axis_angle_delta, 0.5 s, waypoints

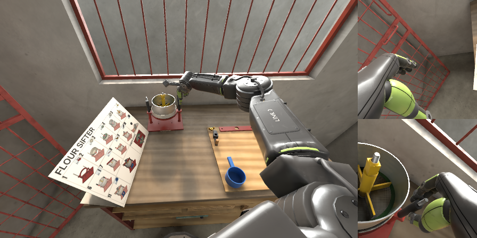R 706 -331 180, 6 4 -100, 94 -35 4, 15, tips 14 31 124, 24 63 126, 6 60 125, -10 43 56, -22 42 51. L 375 345 415, 1 0 -100, -98 -17 -1, 96, tips 15 12 123, 21 -106 124, 4 -106 125, -13 -107 122, -28 -104 102. Base. Head -25 42. Camera 99 -35 642, 67 -32 -67, -43 -90 0

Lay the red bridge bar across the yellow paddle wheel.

right position: 0.0 0.0 0.0; gripper: 2.7; thumb: 0.1 -0.5 0.0; index: 0.0 0.5 0.0; middle: 0.0 0.8 0.0; ring: 0.0 -0.1 0.8; little: 0.1 -0.2 0.6
left position: 0.0 0.0 0.0
base: 0.0 0.0 0.0
